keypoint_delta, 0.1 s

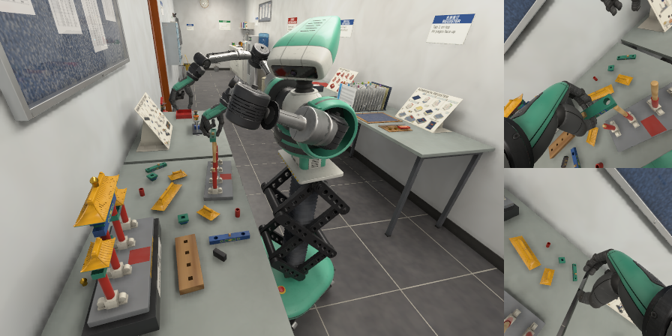R -313 323 1121, 0 100 0, -95 0 -30, 41, tips 15 19 124, 24 75 125, 6 75 125, -10 40 66, -21 39 59. L -150 379 936, -1 100 -1, 100 1 9, 19, tips 15 -30 124, 23 -64 125, 6 -64 125, -10 -43 56, -22 -42 51. Base. Camera 672, 2 50 87, 100 -3 0

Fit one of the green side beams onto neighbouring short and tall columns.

R500500500496500499504500502t500500500i500499500r500500499l499500499 L499514500485500498515500500t502484495i500509497m499507498r500501500l501501501 B500500500
